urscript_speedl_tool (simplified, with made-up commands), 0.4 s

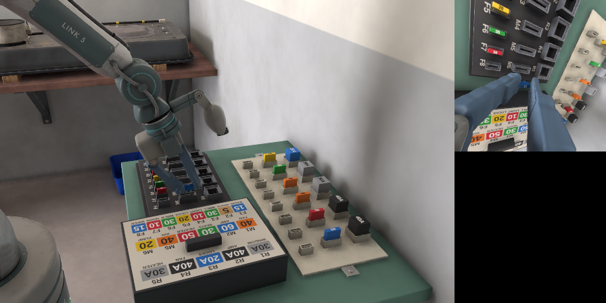R -74 455 733, 36 93 10, 89 -37 26, 19. Base. Camera 1336, 0 46 89, 100 0 0

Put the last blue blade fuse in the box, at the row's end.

speedl(in_tool([0.026, -0.106, -0.020, -0.02, 0.00, -0.02]), a=5)
rq_move(254)
set_base([0.000, 0.000, 0.000])
